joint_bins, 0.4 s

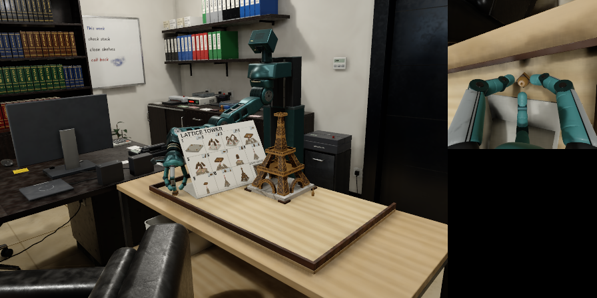R joints 3 64 32 47 -61 122, 755 72 45, 18 22 -96, -67 -68 -29, 33, tips 0 -25 152, 21 12 153, -21 12 152. Torso joints 497. Base. Camera 1550 1258 594, -66 -71 -26, -73 69 -4

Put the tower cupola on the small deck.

128 131 114 133 136 119 56 128 128 128 128 128 128 128 128 128 128 128 128 128
